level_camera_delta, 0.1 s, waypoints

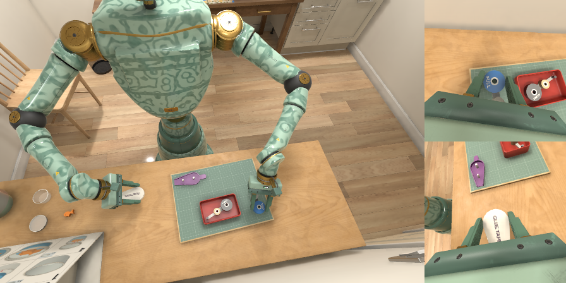R -272 794 207, 60 79 12, 21 -1 -98, 54. L 197 799 161, -7 79 -62, -99 0 11, 45. Base. Camera 1727, 2 88 48, 100 -2 0

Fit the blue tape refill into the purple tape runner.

R500500500501500500490 L482495503500485500490 B500500500
